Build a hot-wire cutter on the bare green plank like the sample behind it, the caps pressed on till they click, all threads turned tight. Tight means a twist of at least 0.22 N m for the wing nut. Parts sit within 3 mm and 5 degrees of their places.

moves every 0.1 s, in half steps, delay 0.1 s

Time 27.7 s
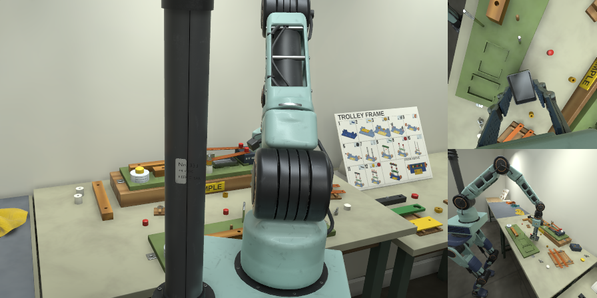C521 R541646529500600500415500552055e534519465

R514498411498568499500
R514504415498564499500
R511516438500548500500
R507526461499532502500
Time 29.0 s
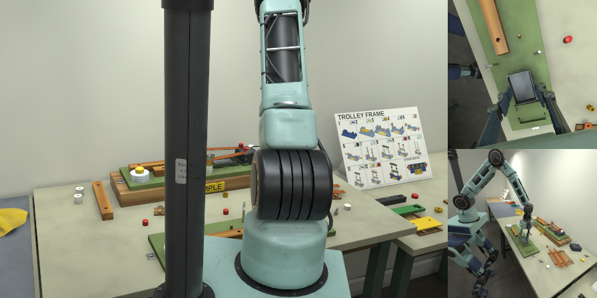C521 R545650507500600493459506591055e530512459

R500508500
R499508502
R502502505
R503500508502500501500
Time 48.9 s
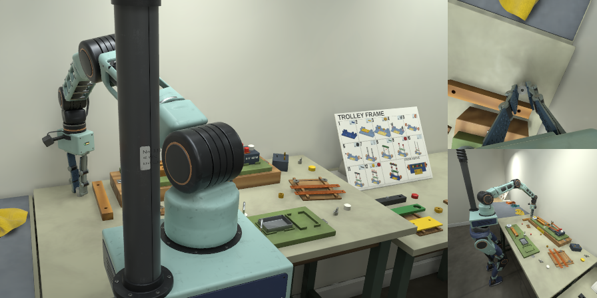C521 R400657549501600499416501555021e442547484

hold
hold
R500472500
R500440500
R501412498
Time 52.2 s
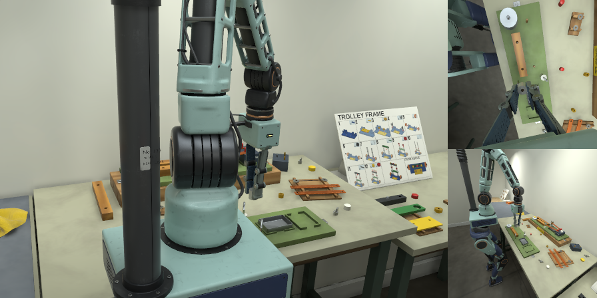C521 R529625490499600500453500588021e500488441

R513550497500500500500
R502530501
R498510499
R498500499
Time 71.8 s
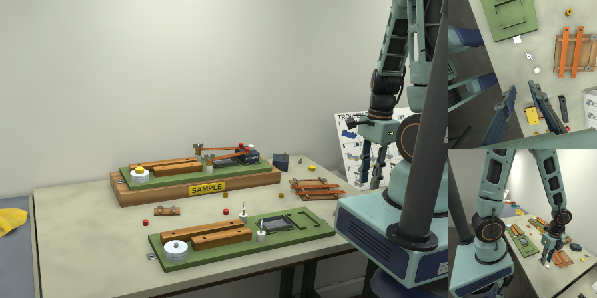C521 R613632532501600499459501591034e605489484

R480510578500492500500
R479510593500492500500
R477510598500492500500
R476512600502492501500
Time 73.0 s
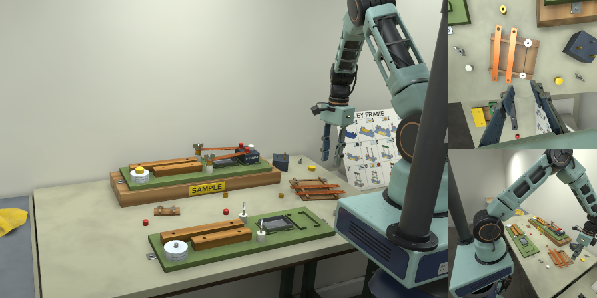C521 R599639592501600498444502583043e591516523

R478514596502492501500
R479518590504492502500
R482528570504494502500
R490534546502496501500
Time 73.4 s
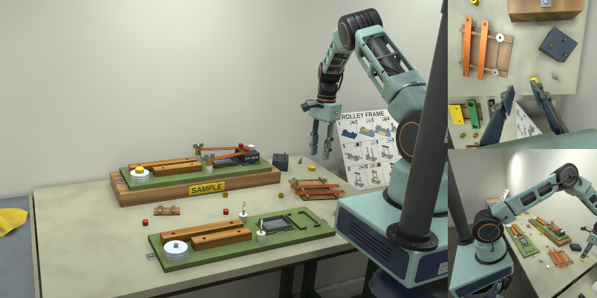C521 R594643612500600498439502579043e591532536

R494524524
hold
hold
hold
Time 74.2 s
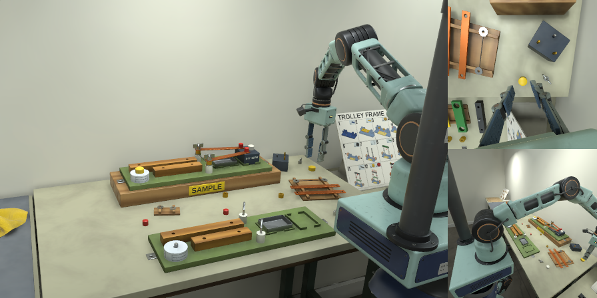C521 R592649619500600500437501578043e592541540

R499538502
R500522500
hold
hold
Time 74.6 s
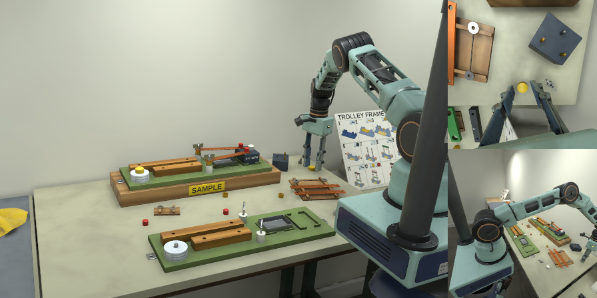C521 R591657619501600500437501578043e591545542

hold
R500500500500500500474
hold
hold
hold
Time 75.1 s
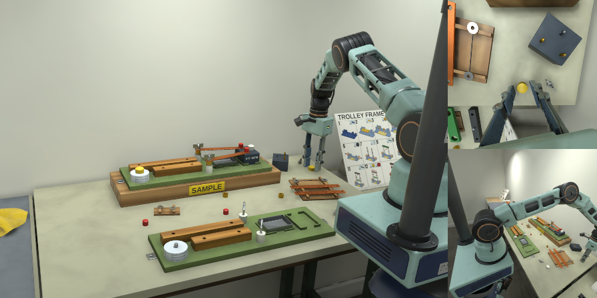C521 R591657619500600500437501578029e591545542

hold
hold
hold
R500500500500500500490
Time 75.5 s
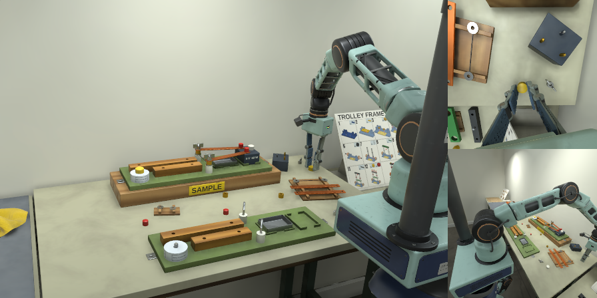C521 R591657619501600500437501578024e591545542

hold
hold
hold
hold
R501470498
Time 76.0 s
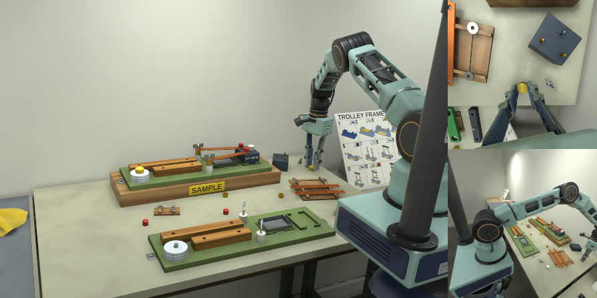C521 R591657619500600500437501578024e591545542

R496442494
R477432470
R458444442
R444462424
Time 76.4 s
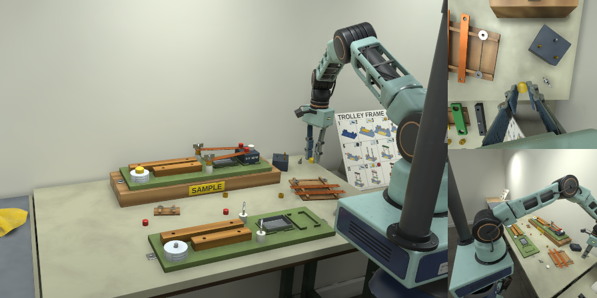C521 R589647616500600500437500578024e590537538

R440480415
R436492413
R435492413
R437492412
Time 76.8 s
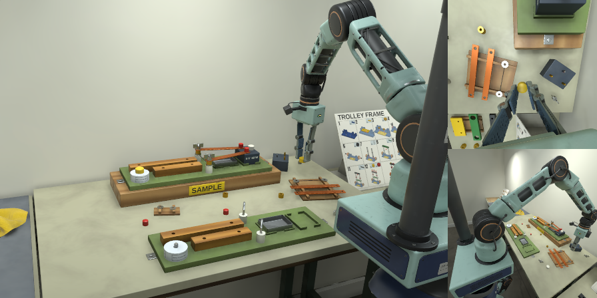C521 R576642598500600501437500578024e582522525

R439492413
R436492413
R436492413
R436494413
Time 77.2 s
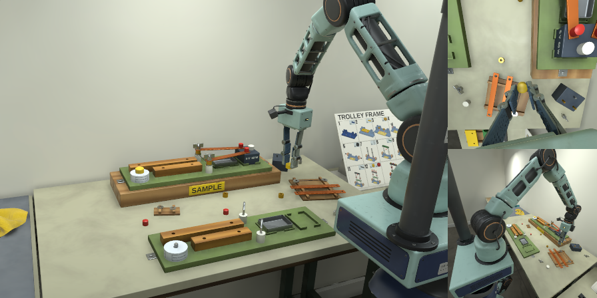C521 R562640579501600501437500578024e576513512

R436494413
R436492413
R436492413
R436492413
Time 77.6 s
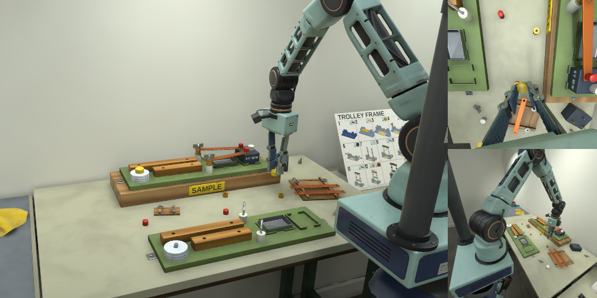C521 R548638560501600500437500578024e571508500

R438492414
R436492413
R437494412
R436492413
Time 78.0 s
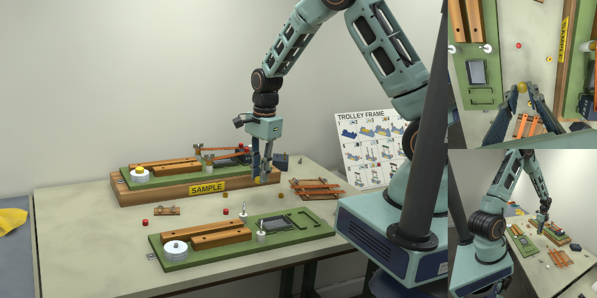C521 R534636540501600500437500578024e567504488

R438492414
R438492414
R436492413
R436492413
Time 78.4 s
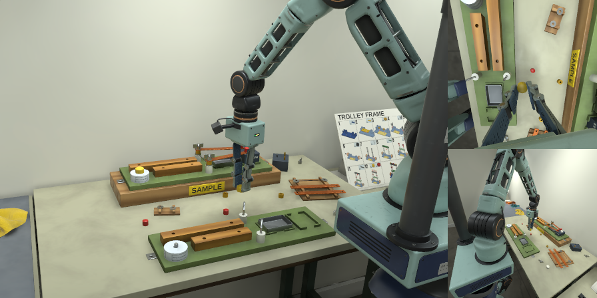C521 R519634519501600500437500578024e563503474

R436494413
R436494413
R437492412
R437492412
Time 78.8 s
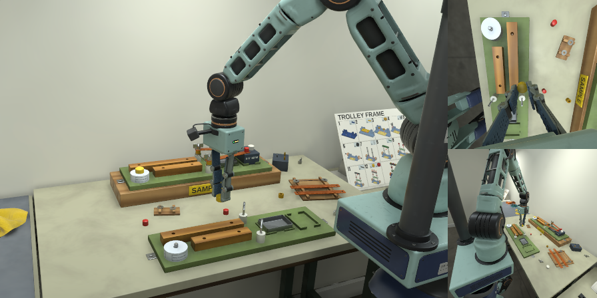C521 R506633502502600501437500578024e560504467

R438492414
R436494413
R439498417
R444514424
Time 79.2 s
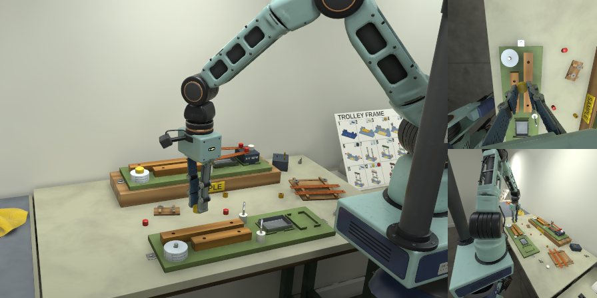C521 R493631483502600501437500578024e556507458

R454532436
R473546461
R489548486
R498530499
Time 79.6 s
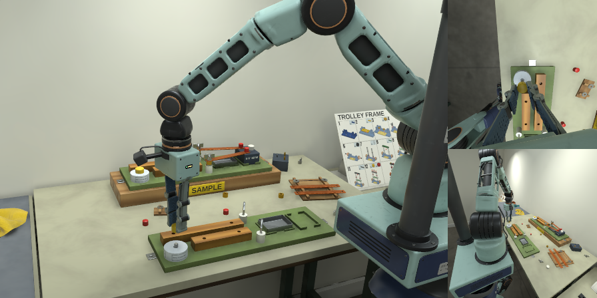C521 R483638469502600501437500578024e549514452

hold
hold
hold
hold
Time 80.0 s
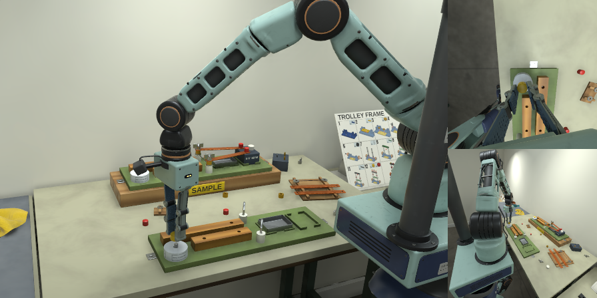C521 R483641469501600501437500578024e548516452

R501508503
R501516503498498499500
R500518500
R500516500500500500500
R500516500
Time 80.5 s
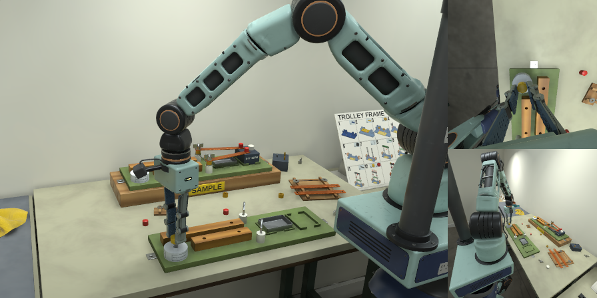C521 R483644469502600500437501577024e546517453

R500516500
R500510500
hold
hold
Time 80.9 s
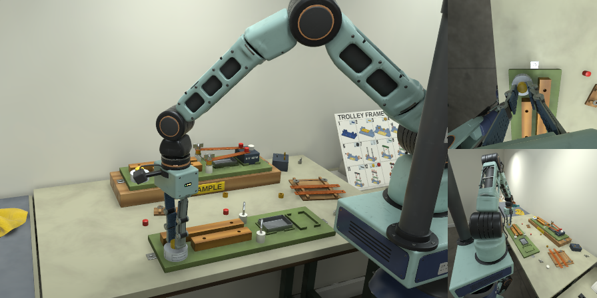C521 R483647469501600500437501578024e545518453

R500510500
R500518500
R500526500
R500534500
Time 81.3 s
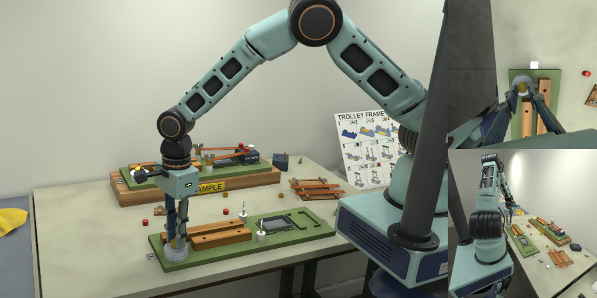C521 R483647469501600500437500578024e545519453

R500536500
hold
hold
R500524500
R500514500
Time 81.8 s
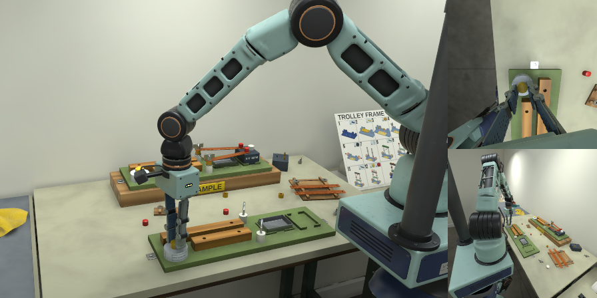C521 R483647469501600500437500578024e545519453

R500506500
R500498500
R500496500
hold
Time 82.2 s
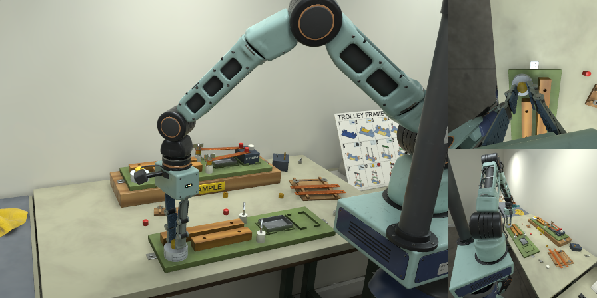C521 R483647469501600500437500578024e545518453

hold
R500496500498500499514
hold
hold
hold
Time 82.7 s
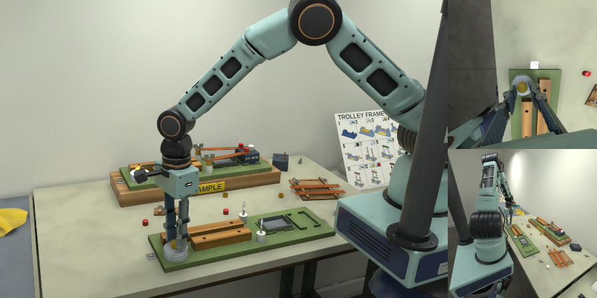C521 R483647469501600500437501578038e545518453

hold
hold
R500500500
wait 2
R500474500500500500540
R501444503500498500540
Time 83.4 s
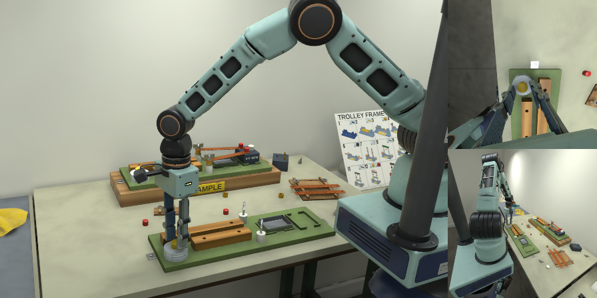C521 R483644469501600500437501578039e546517453

R508424515500492500540
R517424533500486500540
R530446560500476500532
R543472583501466498500
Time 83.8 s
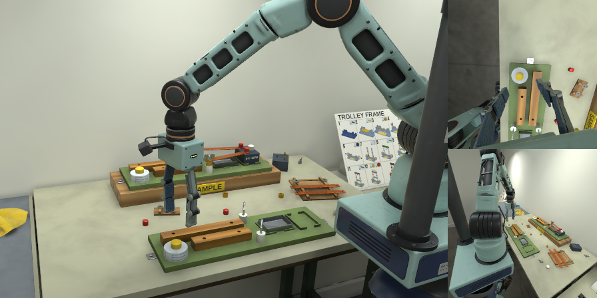C521 R485630475501600500431501572081e553510455

R547490592501460498500
R547496589500460500500
R547496592500460500500
R547496592501462498500
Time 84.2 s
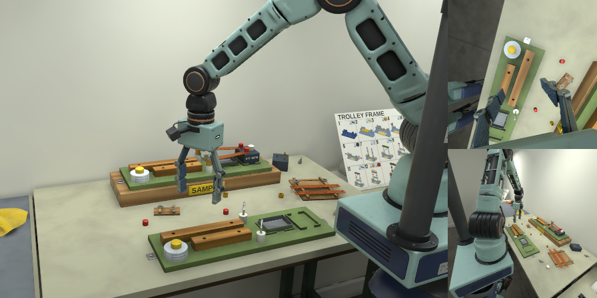C521 R497628497501600500411501545092e560504468

R546496593501460498500e517494542
R547498592500460500500e517496542
R548498590500462500500
R547496592500460500500
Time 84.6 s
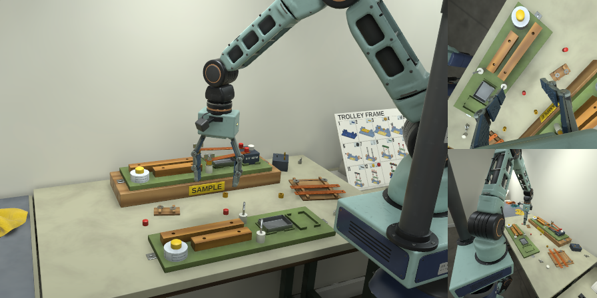C521 R506627515501600500402501521092e563503476

R547496592501460498500
R547496592501460498500
R547496592500460500500
R547496592500460500500
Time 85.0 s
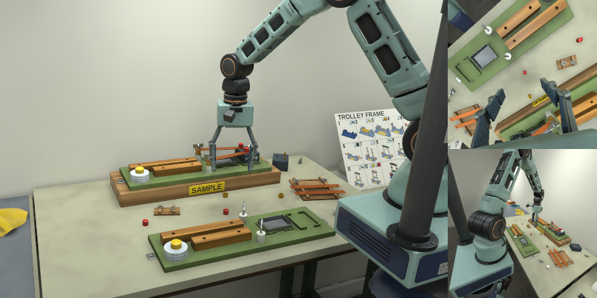C521 R517626535501600500401501489092e568503487

R548498590500460500500
R546496591502460501500
R547496592502462501500
R547496592500462500500
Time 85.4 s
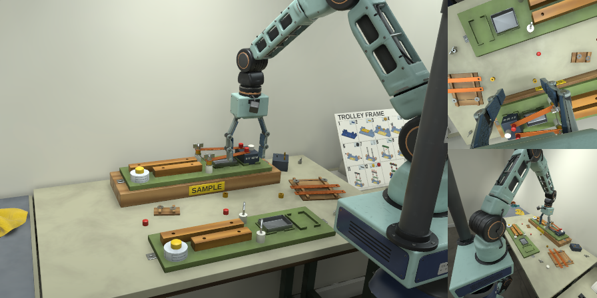C521 R527625555501600499408500460092e572505498

R546496593500460500500
R547496592501460498500
R547496589502460501500
R547496592502460501500
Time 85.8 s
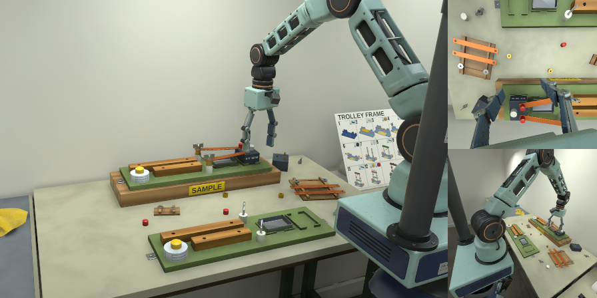C521 R537624575501600499424500434092e577510510

R549498593500460500500
R547498592500460500500
R546496591502460501500
R548496590502462501500
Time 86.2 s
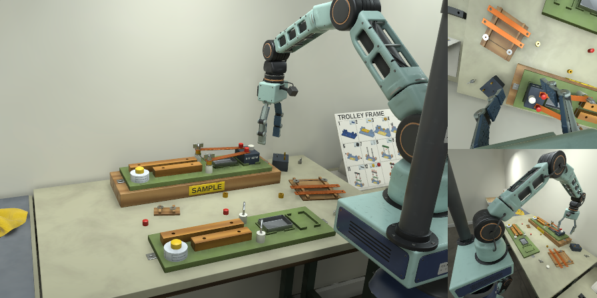C521 R548623596501600498448499414092e583519522

R548498590503462499500
R545504588503462499500
R539518578500466500500
R533534567500472500500
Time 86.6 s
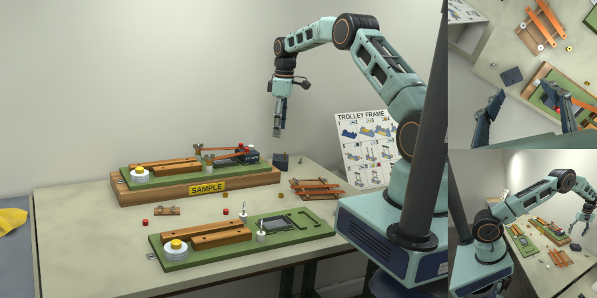C521 R558624615501600499475499403092e588532535

R519554541502484501500
R508566515502494501500
R501562503503498499500
R499550502
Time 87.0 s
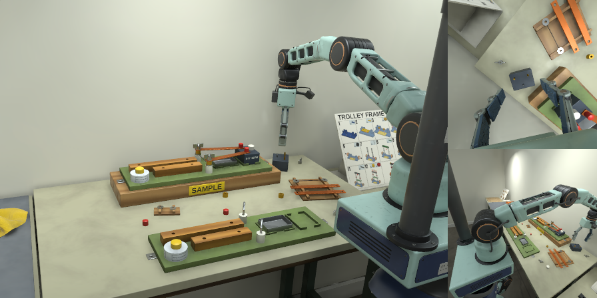C521 R562636622500600498486498401092e590547542

R497528501
R500510500
hold
hold
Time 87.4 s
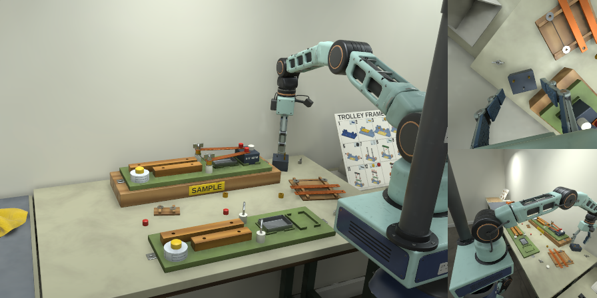C521 R562641622501600499486499401092e590549543

hold
R500516500
R500534500
R500544500
R500544500
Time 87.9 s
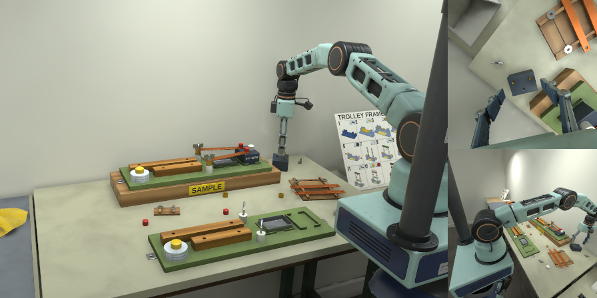C521 R562646622501600499486499401092e590552544

R501540498502502501500
R500534500
R500518500
hold
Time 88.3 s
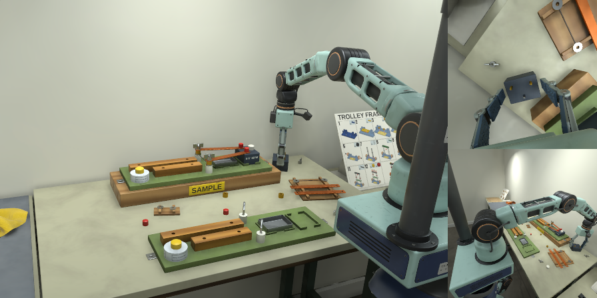C521 R562653622501600500485500401092e589555544

hold
hold
R500500500500500500474
hold
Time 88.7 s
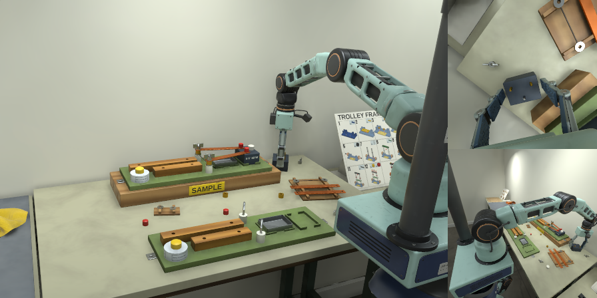C521 R562654622500600500485500401092e589555544

hold
hold
hold
hold
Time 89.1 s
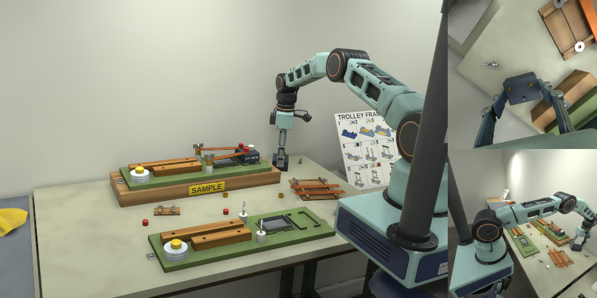C521 R562654622500600500485500401075e589555544

hold
hold
R500472500
R500442500
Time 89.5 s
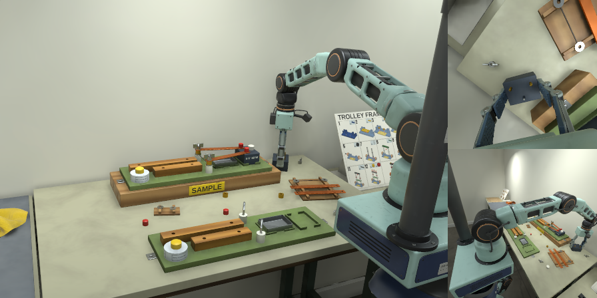C521 R562654622501600499485500401074e589555544

R499406502
R500390496500502500500
R501394480500514500500
R501410458500530500500
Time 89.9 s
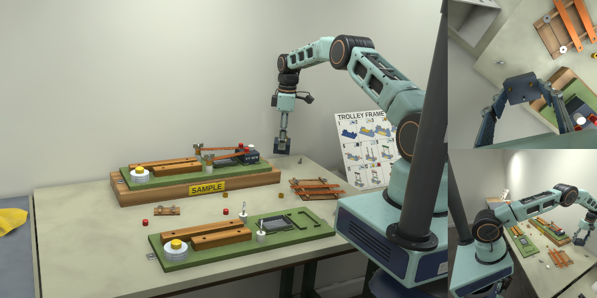C521 R562635622500600500483500401074e590546542

R502444427500548500500
R502474404500564500500
R503490394498572499500
R503492394497574501500
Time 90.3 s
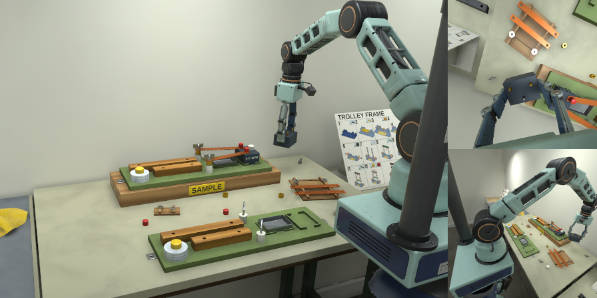C521 R563625602501600501440501420074e590519526

R504496392497574501500
R504498392498572499500
R503498394498572499500
R502496395498572499500
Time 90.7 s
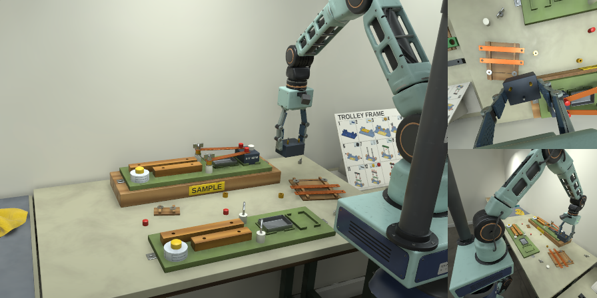C521 R563625581501600501409501459074e589508514

R503496394498574499500
R503496394498574499500
R505498394498572499500
R505498394498574499500
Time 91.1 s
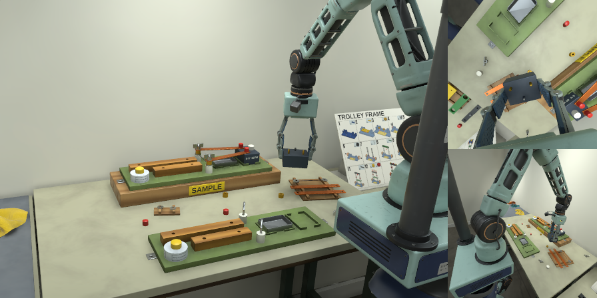C521 R564626557501600501401501514074e587498498

R503496394498574499500
R502496395500572500500
R504500396500572500500
R505506399498572499500
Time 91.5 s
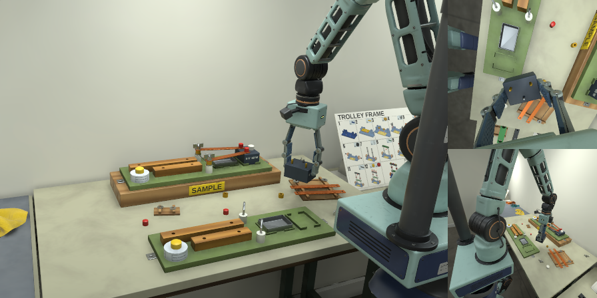C521 R565626534502600501423501564074e590492482

R503520411498564499500
R501538428500550500500
R500556460499528502500
R501564485497510501500
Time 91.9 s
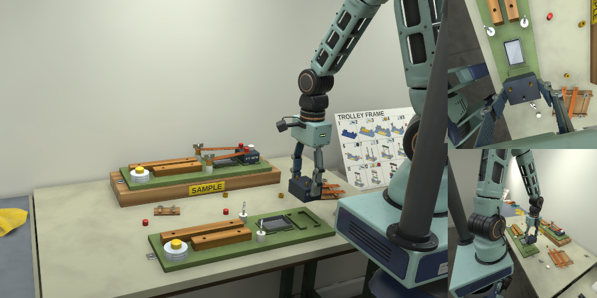C521 R565633516502600501457501590074e592490475

R500560500
R502548501
R502524501
hold
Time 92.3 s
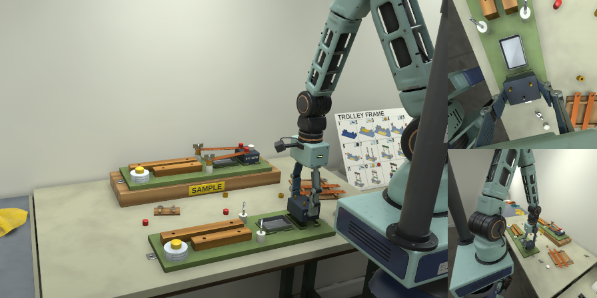C521 R565646516502600499459502591074e581495483

R500496500
hold
hold
R501498498492500503500
R503500499486502506500
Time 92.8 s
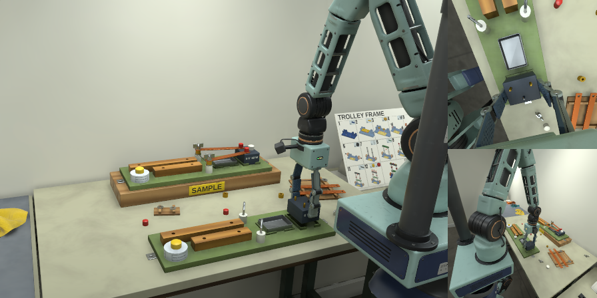C521 R565646516502600499459502591074e581496484

R503504504487502507500
R501504503493500505500
R500504500
R500504500
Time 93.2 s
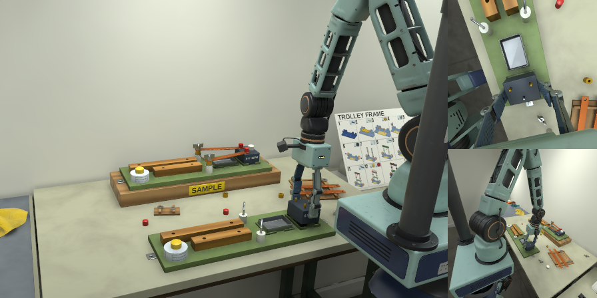C521 R565647516498600490459508591074e583497491

R502500505
R504498509
R503500504505500496500
R500502500513500493500
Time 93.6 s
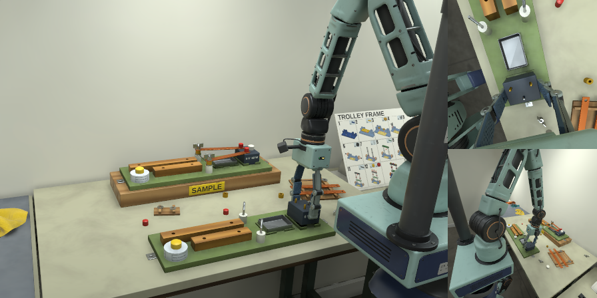C521 R566648517498599490459508591074e583498492

R498504499514500494500
R498502499512500495500
R498502499508500497500
R499502497
